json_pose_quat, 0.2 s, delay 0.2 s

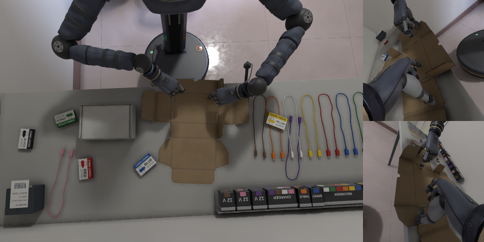R 422 -44 848, 7 10 -99, 56 82 12, 30, tips 16 16 107, 16 78 108, 6 43 75, -10 40 66, -21 39 59. L 481 183 833, 0 2 -100, 3 100 2, 72, tips 15 12 123, 15 -106 124, 7 -43 74, -10 -40 66, -21 -39 59. Base. Camera 712 -42 1778, -14 2 -99, 9 100 1
{"right": {"position": [0.422, -0.044, 0.848], "rotation": [0.016, 0.293, 0.954, 0.059], "gripper": 0.030, "thumb": [0.016, 0.016, 0.107], "index": [0.016, 0.078, 0.108], "middle": [0.006, 0.043, 0.075], "ring": [-0.010, 0.040, 0.066], "little": [-0.021, 0.039, 0.059]}, "left": {"position": [0.481, 0.183, 0.833], "rotation": [0.001, -0.017, -1.000, -0.011], "gripper": 0.072, "thumb": [0.015, 0.012, 0.123], "index": [0.015, -0.106, 0.124], "middle": [0.007, -0.043, 0.074], "ring": [-0.010, -0.040, 0.066], "little": [-0.021, -0.039, 0.059]}, "base": [0.000, 0.000, 0.000]}

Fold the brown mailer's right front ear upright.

{"right": {"position": [0.422, -0.044, 0.855], "gripper": 0.029, "middle": [0.006, 0.043, 0.074], "ring": [-0.010, 0.040, 0.067], "little": [-0.022, 0.039, 0.059]}, "left": {"position": [0.482, 0.163, 0.832], "rotation": [0.001, -0.030, -0.999, -0.011], "gripper": 0.071, "index": [0.015, -0.105, 0.124]}}
